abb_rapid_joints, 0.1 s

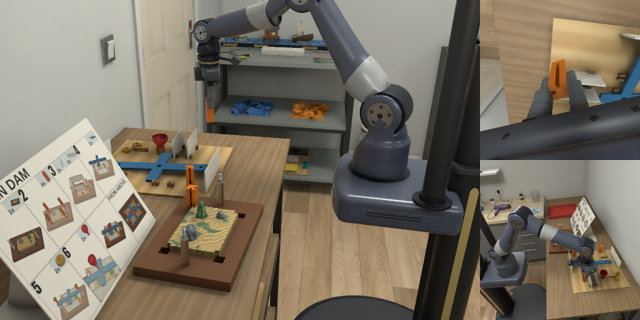R joints 18 46 62 0 73 -44, 586 -169 1005, 0 1 -100, -44 90 1, 21. Torso joints 528. Base. Camera 161 1254 1492, 20 -89 -42, -97 -22 1
MoveAbsJ [18.0,45.8,61.6,0.3,72.7,-44.0], vmax, fine, tool0;
g_MoveTo 21.3;
Set_torso [527.6];
Set_base [0.0,0.0,0.0];

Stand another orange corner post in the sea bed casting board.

MoveAbsJ [14.6,41.1,64.5,0.3,74.6,-44.7], vmax, fine, tool0;
g_MoveTo 0.3;
Set_base [0.1,-0.2,0.0];
